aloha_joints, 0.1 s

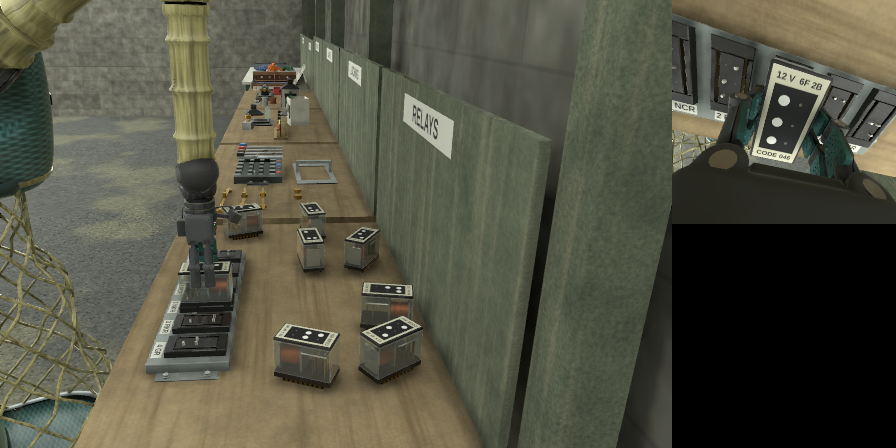R joints 135 36 -30 125 45 1 -65, 403 -566 952, 0 -1 -100, -44 -90 1, 56. Torso joints 846. Base. Camera 57 -1673 1481, 49 80 -34, 85 -52 1
[2.358, 0.627, -0.531, 2.189, 0.793, 0.015, -1.137, 0.50, 0.846, 0.000, 0.000, 0.000]

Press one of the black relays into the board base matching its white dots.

[2.329, 0.669, -0.501, 2.171, 0.782, 0.046, -1.140, 0.40, 0.844, 0.000, 0.000, 0.000]
